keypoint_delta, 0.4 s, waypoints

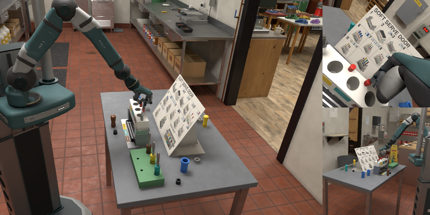R -41 684 1229, 1 100 0, 95 -1 32, 0, tips 21 44 80, 17 48 125, 6 44 74. Base. Camera 1714, 4 49 87, 100 -7 0

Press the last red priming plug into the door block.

R500512500500500500500500500t500500500i499501500m500500500 B500500500
